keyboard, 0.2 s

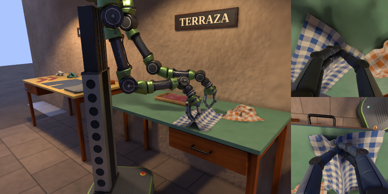R 282 496 1270, 2 100 -2, -82 2 58, 0, tips 0 -7 146, 12 5 147, -12 4 147. L 450 496 1505, 0 100 0, 99 0 -15, 0, tips 0 5 146, 12 -5 147, -12 -5 147. Base. Camera 1355, -1 26 96, 100 4 0

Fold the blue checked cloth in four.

R> a5 r24 w5 k1 l1 L> a4 r25 w5 q1
